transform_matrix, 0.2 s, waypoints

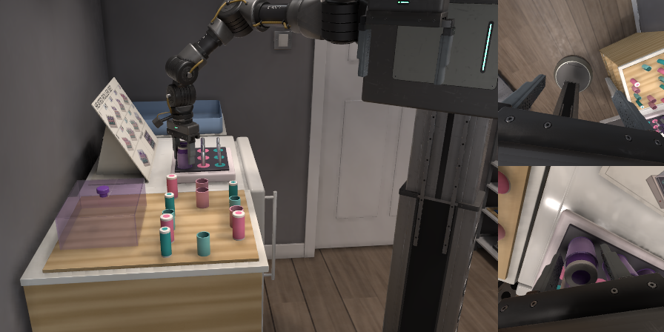R 105 -758 73, 0 0 -100, -21 -98 0, 62. L 457 -7 480, 0 0 -100, 0 -100 0, 110. Base. Camera 1235 196 622, -79 -49 -37, -53 85 0
right matrix: 0.977 -0.213 0.003 0.105 -0.213 -0.977 0.000 -0.758 0.003 0.000 -1.000 0.073; gripper: 0.062
left matrix: 1.000 0.001 0.000 0.457 0.001 -1.000 0.001 -0.007 0.000 -0.001 -1.000 0.480; gripper: 0.110
base: 0.000 0.000 0.000

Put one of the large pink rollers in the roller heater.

right matrix: 0.977 -0.214 0.004 0.105 -0.214 -0.977 -0.001 -0.757 0.004 0.000 -1.000 0.105
left matrix: 1.000 0.001 0.000 0.457 0.001 -1.000 0.000 -0.007 0.000 0.000 -1.000 0.480
